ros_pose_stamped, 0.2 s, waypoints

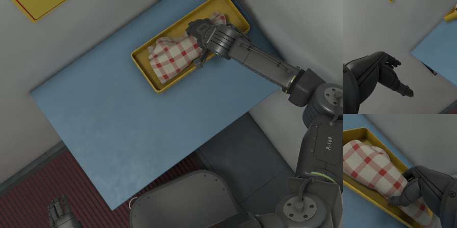R 562 -250 41, -12 -3 -99, 97 21 -12, 50, tips 16 8 104, 18 70 105, 3 70 105, -10 68 102, -24 65 92. L 268 252 91, 45 8 -89, -89 -8 -46, 74, tips 13 5 105, 17 -80 107, 3 -83 105, -11 -83 102, -23 -82 89. Base. Camera 257 -40 1296, 12 -4 -99, -40 -92 -1
right_pose: {position: {x: 0.5618, y: -0.2501, z: 0.0413}, orientation: {x: -0.626, y: -0.777, z: 0.048, w: 0.036}}
right_gripper: {position: 0.0499}
right_thumb: {thumb_x: 0.0164, thumb_y: 0.0075, thumb_z: 0.1044}
right_index: {index_x: 0.0175, index_y: 0.0704, index_z: 0.1051}
right_middle: {middle_x: 0.0035, middle_y: 0.0697, middle_z: 0.1053}
right_ring: {ring_x: -0.0104, ring_y: 0.0676, ring_z: 0.1022}
right_little: {little_x: -0.0235, little_y: 0.0652, little_z: 0.0916}
left_pose: {position: {x: 0.2684, y: 0.2523, z: 0.0908}, orientation: {x: -0.720, y: 0.653, z: -0.144, w: 0.187}}
left_gripper: {position: 0.0739}
left_thumb: {thumb_x: 0.0127, thumb_y: 0.0050, thumb_z: 0.1047}
left_index: {index_x: 0.0173, index_y: -0.0798, index_z: 0.1069}
left_middle: {middle_x: 0.0033, middle_y: -0.0831, middle_z: 0.1055}
left_ring: {ring_x: -0.0108, ring_y: -0.0833, ring_z: 0.1024}
left_little: {little_x: -0.0232, little_y: -0.0821, little_z: 0.0888}
base: {forward: 0.0000, left: 0.0000, turn_left: 0.000}

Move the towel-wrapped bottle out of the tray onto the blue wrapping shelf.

right_pose: {position: {x: 0.5620, y: -0.2498, z: 0.0581}, orientation: {x: -0.627, y: -0.778, z: -0.031, w: -0.025}}
right_gripper: {position: 0.0354}
right_thumb: {thumb_x: 0.0172, thumb_y: 0.0522, thumb_z: 0.0894}
right_index: {index_x: 0.0167, index_y: 0.0463, index_z: 0.1003}
right_middle: {middle_x: 0.0039, middle_y: 0.0551, middle_z: 0.1023}
right_ring: {ring_x: -0.0100, ring_y: 0.0628, ring_z: 0.1018}
right_little: {little_x: -0.0235, little_y: 0.0632, little_z: 0.0917}
left_pose: {position: {x: 0.2677, y: 0.2525, z: 0.0908}, orientation: {x: -0.720, y: 0.652, z: -0.145, w: 0.187}}
left_gripper: {position: 0.0742}
left_thumb: {thumb_x: 0.0126, thumb_y: 0.0046, thumb_z: 0.1044}
left_index: {index_x: 0.0173, index_y: -0.0833, index_z: 0.1056}
left_middle: {middle_x: 0.0035, middle_y: -0.0830, middle_z: 0.1052}
left_ring: {ring_x: -0.0109, ring_y: -0.0827, ring_z: 0.1027}
left_little: {little_x: -0.0235, little_y: -0.0824, little_z: 0.0888}
